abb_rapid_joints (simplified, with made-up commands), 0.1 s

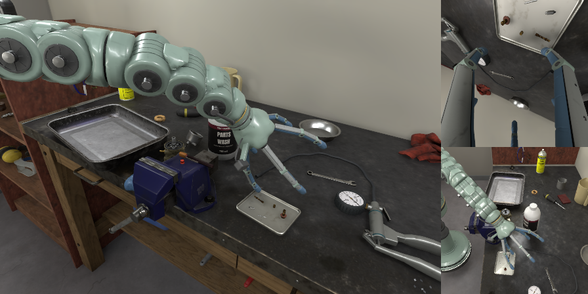R joints 39 30 16 2 23 14 -105, 470 -729 91, 45 -54 -71, 87 44 22, 182, tips 0 -101 191, 95 -31 192, 59 81 192, -59 81 192, -95 -31 192. Torso joints 225. Camera -115 -677 456, 84 16 -51, 21 -98 3
MoveAbsJ [38.7,30.2,16.4,1.8,23.2,13.9,-105.3], v10, fine, tool0;
g_MoveTo 182.3;
Set_thumb [0.0,-100.6,191.3];
Set_index [95.3,-30.9,191.8];
Set_middle [58.9,81.0,191.5];
Set_ring [-58.8,80.9,191.5];
Set_little [-95.3,-31.0,191.9];
Set_torso [225.2];

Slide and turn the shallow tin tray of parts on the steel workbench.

MoveAbsJ [38.8,30.4,16.3,2.0,24.0,13.6,-105.9], v60, fine, tool0;
Set_thumb [0.0,-101.3,191.9];
Set_index [94.4,-30.5,191.8];
Set_middle [58.7,80.0,191.6];
Set_ring [-58.7,80.0,191.6];
Set_little [-94.6,-30.5,192.0];
